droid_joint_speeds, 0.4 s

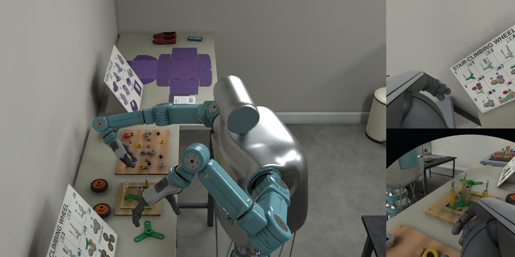R joints 63 51 -52 51 111 -114 -67, 405 -392 41, -62 9 -78, 13 99 1, 23, tips 16 20 107, 17 72 108, 6 44 74. L joints 138 61 -83 99 93 -99 38, 464 327 422, 0 0 -100, -100 0 0, 96, tips 15 12 123, 21 -106 124, 4 -106 125. Torso joints 286. Base. Camera 668 1327 1437, -24 -78 -58, -96 29 0

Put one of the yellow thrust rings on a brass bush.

[0.05, -0.03, -0.08, -0.12, 0.01, -0.03, -0.04, 0.79, 0.002, 0.001, 0.002, 0.001, 0.002, 0.003, 0.000, 0.000, 0.000, 0.00, 0.00, 0.00, 0.00, 0.00, 0.00, 0.00, 0.00, 0.000, 0.000, 0.000, 0.000, 0.000, 0.000, 0.000, 0.000, 0.000, 0.000, 0.000, 0.000, 0.000]
